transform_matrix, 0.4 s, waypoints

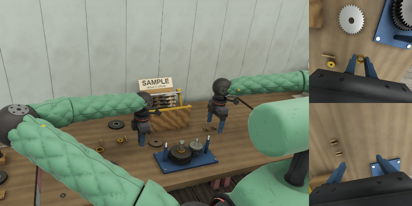R 660 -193 92, 0 0 -100, -100 0 0, 91. L 659 192 63, 0 0 -100, -100 -1 0, 24. Base. Camera -244 483 768, 83 -32 -47, -33 -94 6
right matrix: 0.004 -1.000 -0.001 0.660 -1.000 -0.004 -0.002 -0.193 0.002 0.001 -1.000 0.092; gripper: 0.091
left matrix: 0.006 -1.000 -0.002 0.659 -1.000 -0.006 -0.001 0.192 0.001 0.002 -1.000 0.063; gripper: 0.024
base: 0.000 0.000 0.000

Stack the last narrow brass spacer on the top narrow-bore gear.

right matrix: 0.004 -1.000 -0.001 0.660 -1.000 -0.004 0.000 -0.194 0.000 0.001 -1.000 0.092
left matrix: 0.005 -1.000 -0.005 0.604 -1.000 -0.005 0.000 0.059 0.000 0.005 -1.000 0.136; gripper: 0.000
